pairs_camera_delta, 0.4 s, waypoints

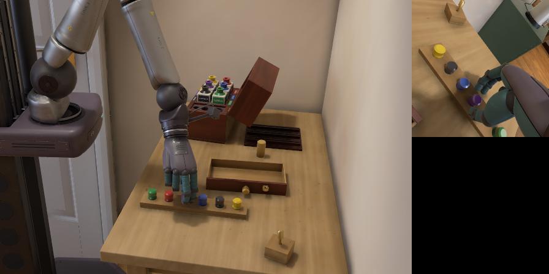R -48 136 1110, -4 89 45, 24 45 -86, 33, tips 15 23 125, 23 71 125, 6 72 125, -10 40 66, -22 39 59. Base. Camera 667, 3 -89 -45

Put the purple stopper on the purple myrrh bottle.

position x=+0 y=+6 z=+3 rotation rx=+0.1 ry=+0.3 rz=-0.6 grip=-15 thumb thumb_x=+0 thumb_y=+8 thumb_z=+0 index index_x=+0 index_y=-8 index_z=+0 middle middle_x=+0 middle_y=-8 middle_z=+0 ring ring_x=+0 ring_y=+0 ring_z=-1 little little_x=+0 little_y=+0 little_z=+0 | base forward=+0 left=+0 turn_left=+0.0
